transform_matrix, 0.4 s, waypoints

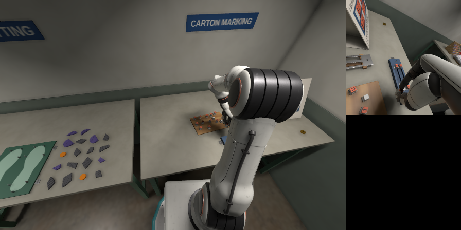R 497 -231 106, 1 0 -100, -58 -82 0, 0, tips 21 49 176, 23 78 178, 9 62 91, -14 58 81, -31 59 73. Base. Camera 20 152 729, 67 -3 -74, -5 -100 0
matrix: 0.816 -0.578 0.008 0.497 -0.578 -0.816 -0.004 -0.231 0.009 -0.002 -1.000 0.106; gripper: 0.000; thumb: 0.021 0.049 0.176; index: 0.023 0.078 0.178; middle: 0.009 0.062 0.091; ring: -0.014 0.058 0.081; little: -0.031 0.059 0.073
base: 0.000 0.000 0.000

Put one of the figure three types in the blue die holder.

matrix: 0.392 -0.920 -0.003 0.464 -0.920 -0.392 0.000 -0.268 -0.001 0.003 -1.000 0.100; thumb: 0.022 0.057 0.173; index: 0.025 0.070 0.175; middle: 0.009 0.064 0.089; ring: -0.015 0.061 0.079; little: -0.031 0.059 0.072
